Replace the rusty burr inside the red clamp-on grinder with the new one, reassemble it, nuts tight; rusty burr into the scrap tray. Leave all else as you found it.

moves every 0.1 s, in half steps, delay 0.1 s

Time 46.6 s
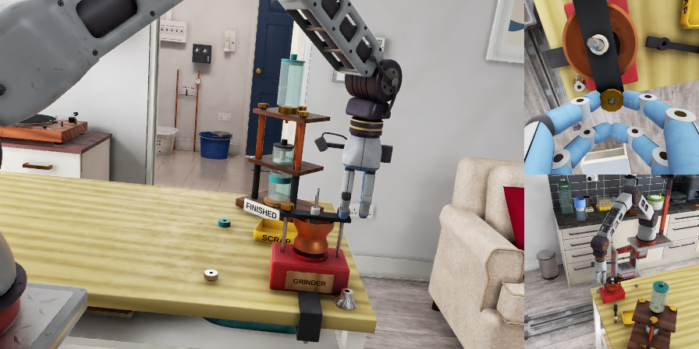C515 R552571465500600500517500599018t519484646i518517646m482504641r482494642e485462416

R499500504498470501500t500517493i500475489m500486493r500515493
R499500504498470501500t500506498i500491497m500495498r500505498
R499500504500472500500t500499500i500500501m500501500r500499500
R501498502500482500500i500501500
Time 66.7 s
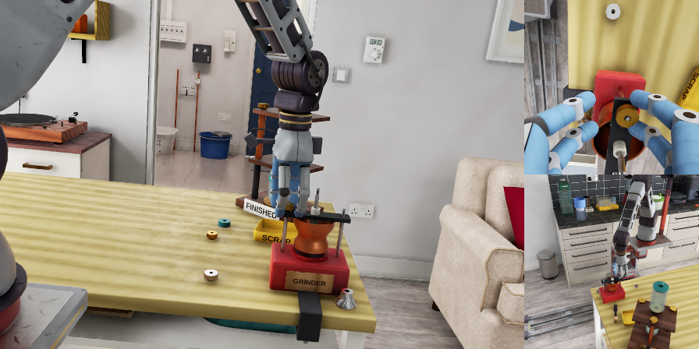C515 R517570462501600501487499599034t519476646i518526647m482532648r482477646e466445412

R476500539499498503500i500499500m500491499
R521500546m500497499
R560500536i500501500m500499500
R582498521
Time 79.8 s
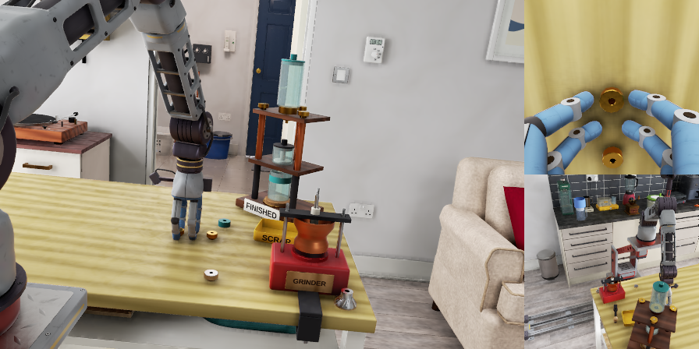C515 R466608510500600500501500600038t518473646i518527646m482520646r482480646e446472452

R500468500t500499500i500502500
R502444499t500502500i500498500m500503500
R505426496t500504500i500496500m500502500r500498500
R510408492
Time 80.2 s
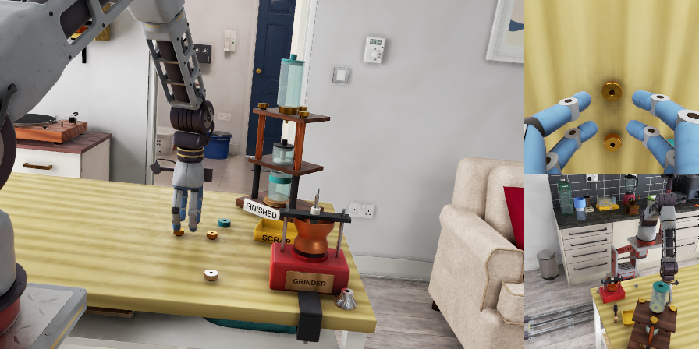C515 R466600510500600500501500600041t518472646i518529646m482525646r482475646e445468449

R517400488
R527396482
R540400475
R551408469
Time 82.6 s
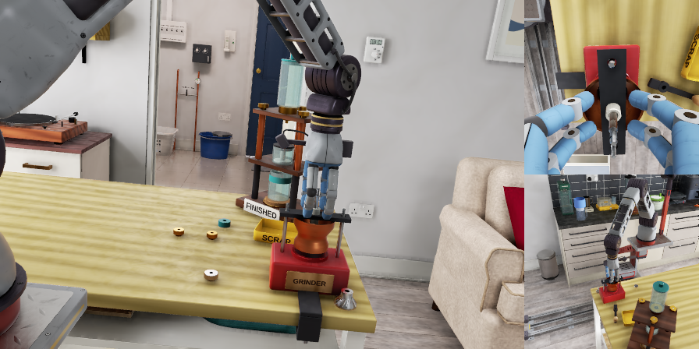C515 R533572466500600500501500600036t518474647i518526646m482526646r482474646e475453416

R500516500
Rt500502500i500499500m500498500r500502500
Rt500505500i500495500m500495500r500505500
Rt500508501i500492500m500492500r500509500
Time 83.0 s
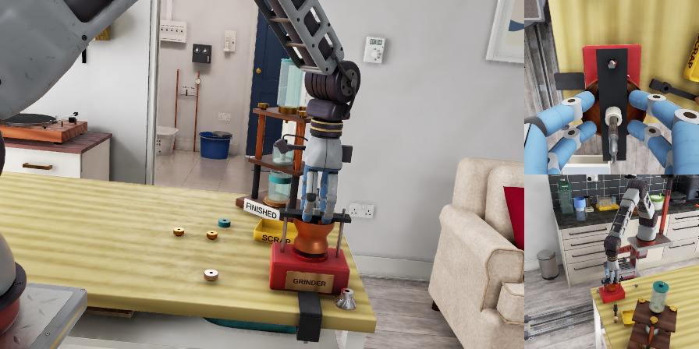C515 R534573466500600499501501600034t519475646i518525646m482524646r482476646e476454416

Rt500509501i500490500m500501500r500505500
Rt500504500i500501500m500502500r500505500
Ri500498499m500497499r500503499
Rt500506497i500489496m500487497r500511496
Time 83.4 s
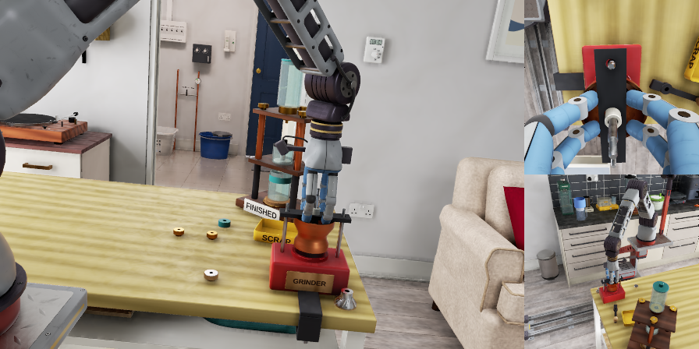C515 R534574466500600499501501600028t519480647i518523647m482524647r482480647e476454416

Rt500512495i500478492m500478493r500518493
Rt500516494i500474490m500475491r500524490
Ri500476491
hold
R500502500m500477491
hold
R500500500
R500490500
R500478500
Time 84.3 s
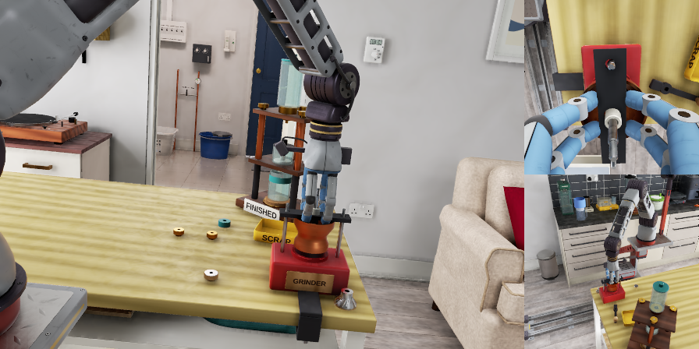C515 R533574466500600500501500600024t519480646i518521646m482521646r482481646e476454416

R500458500
R500444500
R500432500
R498432501
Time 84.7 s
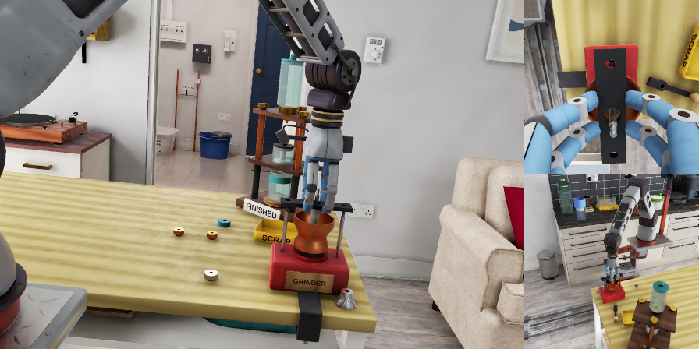C515 R533567466500600500501500600024t519480646i518521646m482521646r482481646e474451414

R494434502
R491442505
R485454512
R475472520
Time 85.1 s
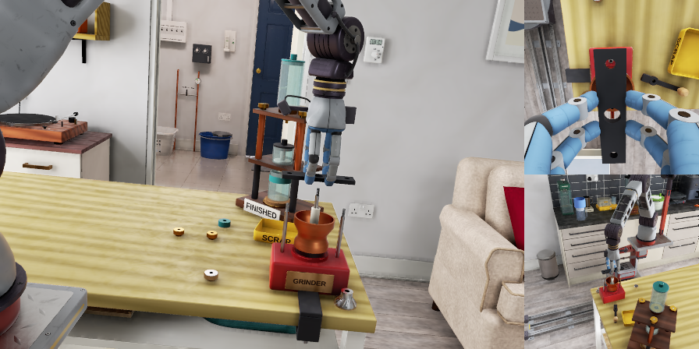C515 R532552467500600500501500600024t519480646i518521646m482521646r482481646e468446411

R463492526
R453508530
R447522536
R442530540
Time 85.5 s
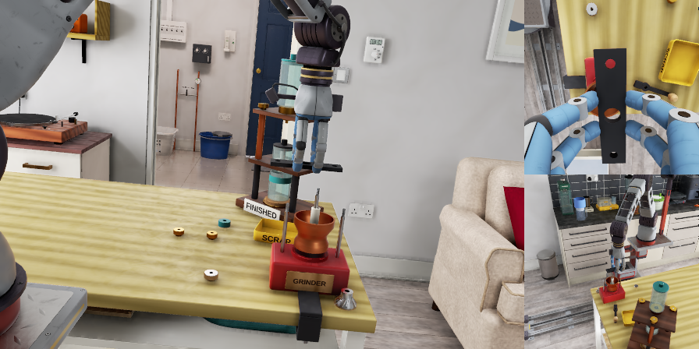C515 R524551473500600500501500600024t519480646i518521646m482521646r482481646e464445413

R439536543
R439534543
R439536543
R438536541
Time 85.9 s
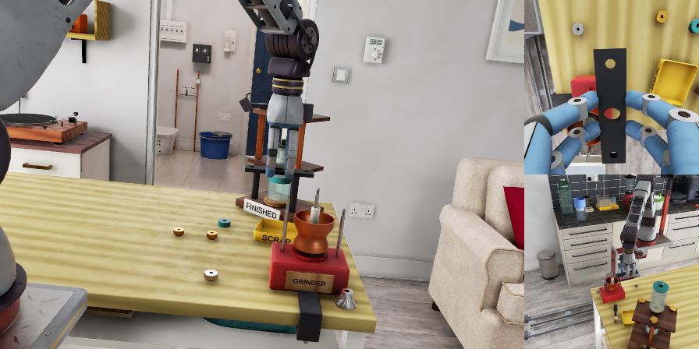C515 R512559481500600499501501600024t519480646i518521646m482521646r482481646e460446419

R438534541
R438534541
R439536543
R439536543503502501500
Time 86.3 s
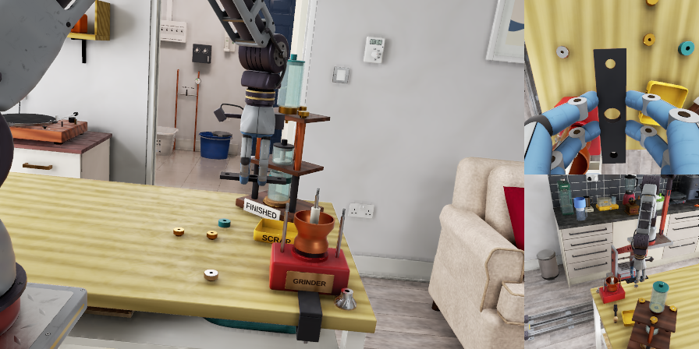C515 R499566490500600499501501600024t519480646i518521646m482521646r482481646e456449426

R439534543
R438534541
R440536541
R442540540
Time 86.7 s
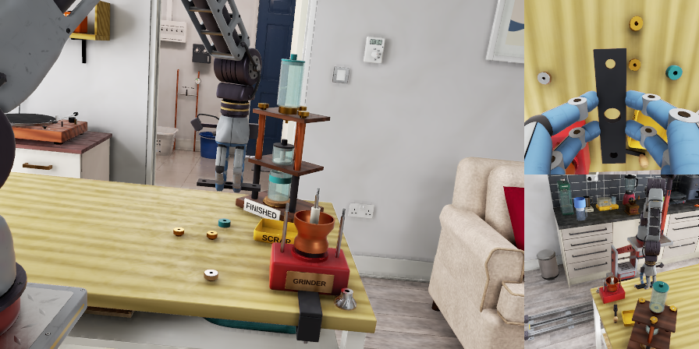C515 R486574499500600500502500600024t519480646i518521646m482521646r482481646e451453433

R448548538
R453556534
R459564528
R466568523
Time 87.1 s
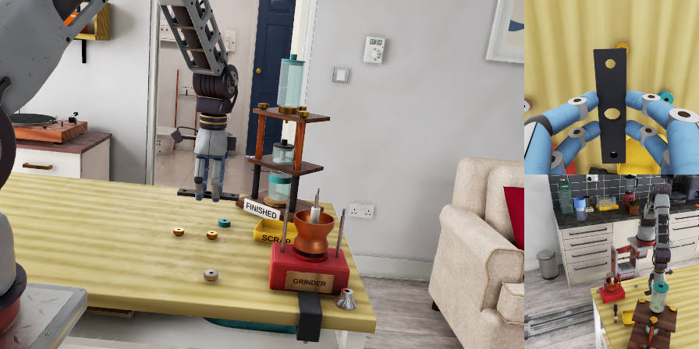C515 R476585506500600500502500600024t519480646i518521646m482521646r482481646e448460441

R478568516
R487562511
R493552505
R496540501
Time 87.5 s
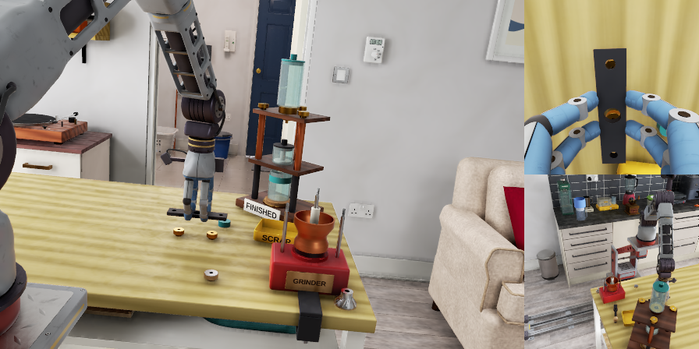C515 R471598509500600500502500600024t519480646i518521646m482521646r482481646e448468448

R500526500
R500514500
hold
hold
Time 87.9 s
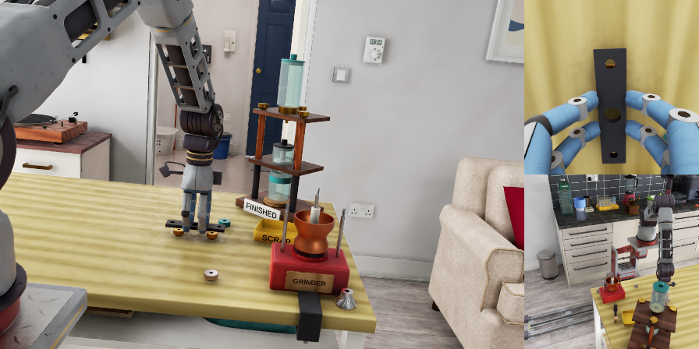C515 R471603510500600500502500600024t519480646i518521646m482521646r482481646e449470449

hold
R500502500500502500500
R500508500t500512496i500482494m500482494r500518494
R501510502500502500500t500504498i500494498m500494498r500506498
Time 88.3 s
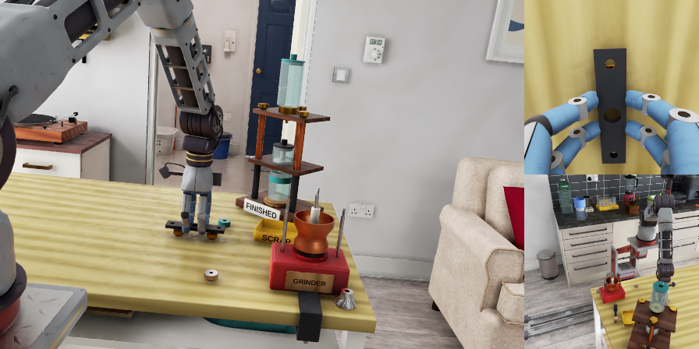C515 R471604510500600500503500600024t519480646i518521646m482521646r482481646e449470449

R501506502500502500500t500499500i500501500m500501500r500499500
R500502500
Rt500499500
Ri500501500m500501500r500499500
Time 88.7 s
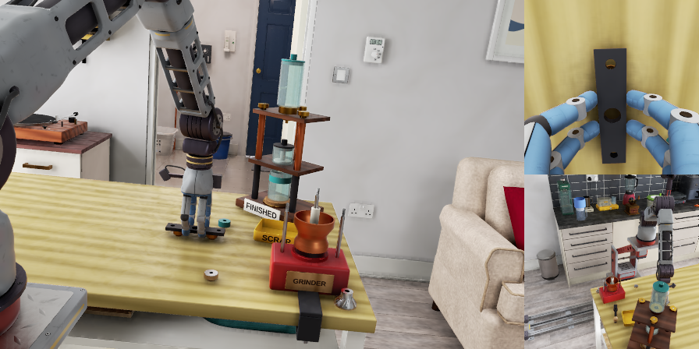C515 R471605510500600500504500600028t519479646i518523646m482523647r482479646e449471450

Rt500497500i500502500m500502500r500497500
Rt500497500i500503500m500503500
Ri500502500
R500498500m500501500r500498500
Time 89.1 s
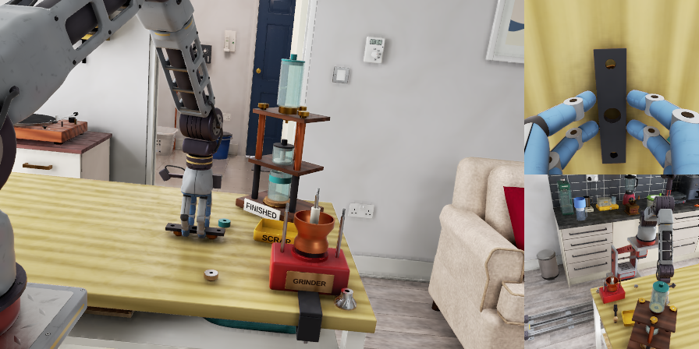C515 R471605510500600500504500600034t519475646i518525646m482526647r482476646e449471450

R500486500t500496500i500504500m500503500r500495500
R500470500t500492500i500507500m500507500r500491500
R503446497t500489500i500510500m500510500r500489500
R507430495t500488500i500512500m500512500r500488500
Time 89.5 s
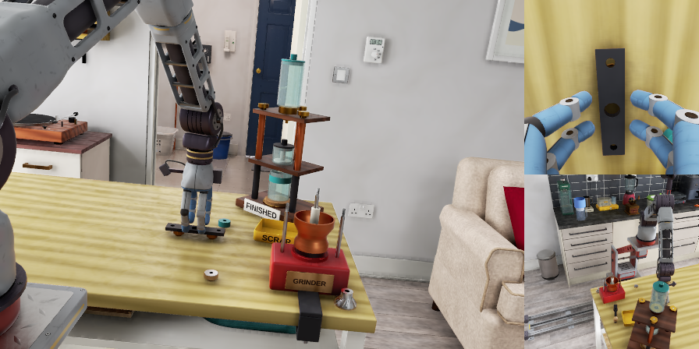C515 R471599509500600500503500600047t519468646i518531647m482531647r482469647e448467448

R517418488t500489500i500512500m500512500r500488500
R529416481t500489500i500513500m500512500r500488500
R546420469t500490500i500511500m500511500r500489500
R558430460498498501500
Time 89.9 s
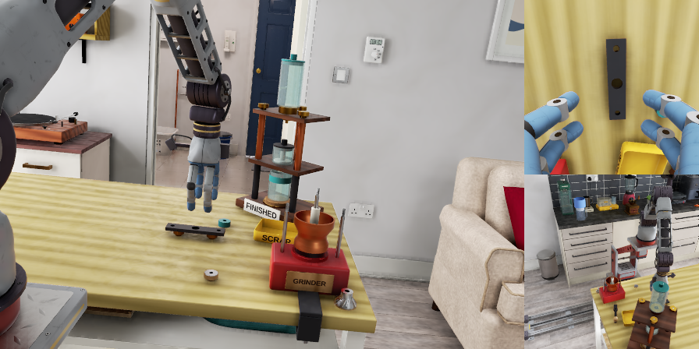C515 R476584507500600501503499600071t519456646i518543647m482543647r482457647e448460441

R572444451
R580454444
R585460440
R587460441
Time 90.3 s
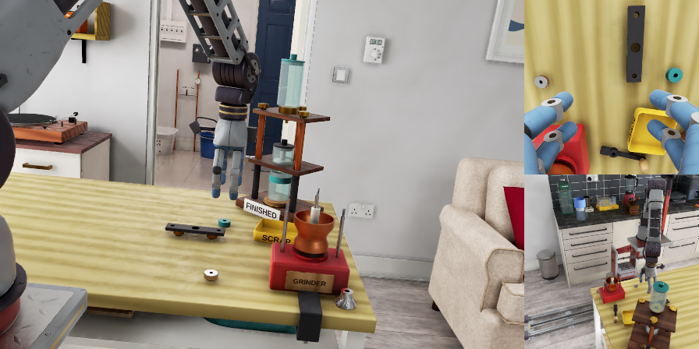C515 R493572494500600500502500600081t519451646i518549647m482549647r482452647e455451429

R587462441
R589462440499498498500
R587462439
R585462442
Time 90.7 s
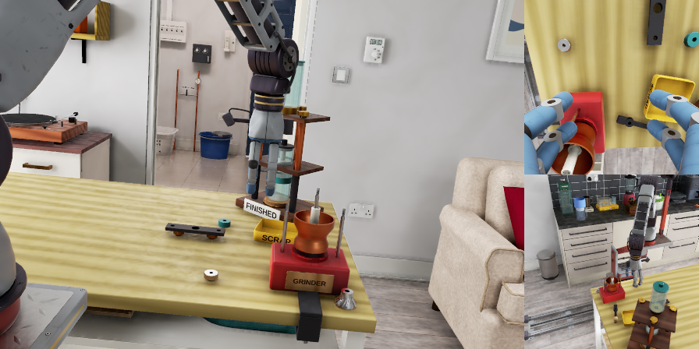C515 R511564482500600500502500600081t519451646i518549647m482549647r482452647e462448420

R580470444
R573480450
R563496456
R553512464499498498500
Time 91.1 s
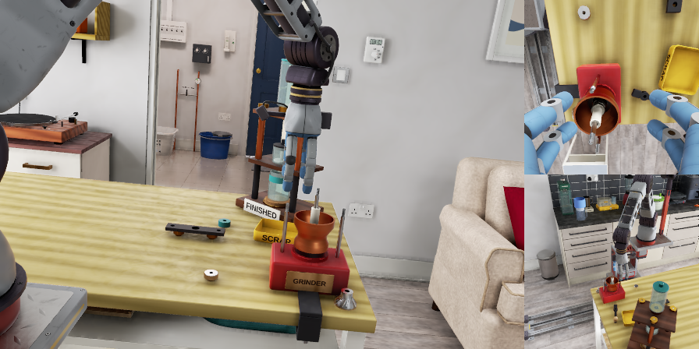C515 R525559472500600500502500600081t519451646i518549647m482549647r482452647e466447415

R541532472
R531546480
R519560489
R511562494500500500500
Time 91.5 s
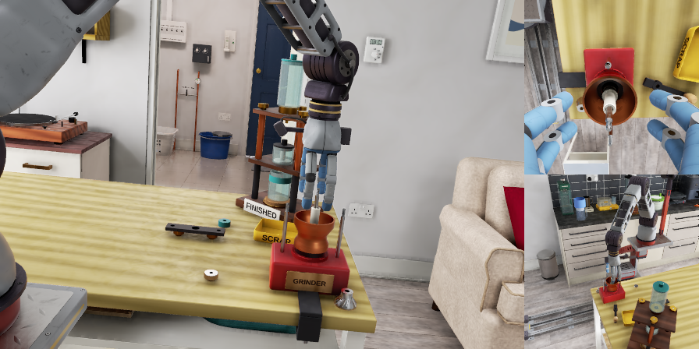C515 R533567467500600500501500600081t519451646i518549647m482549647r482452647e472450414

R503552497
R501538497t500503500i500498500m500499500r500502500
R500526500t500506500i500495500m500495500r500505500
R498518501t500510500i500491500m500492500r500509500
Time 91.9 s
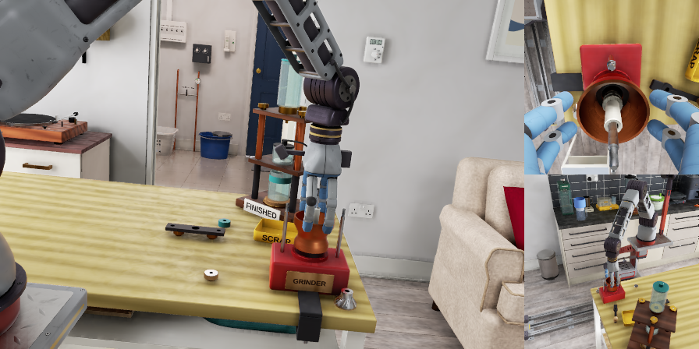C515 R534576466500600500501500600079t519453646i518548647m482548647r482452647e476455417

Rt500510500i500489500m500489500r500511500
R500502500t500499500i500497500m500498500r500502500
Rt500503500i500491500m500492500r500507500
Rt500508499i500484498m500485498r500514498
Rt500512499i500482498m500482498r500517498
Rr500517498
Rm500485498
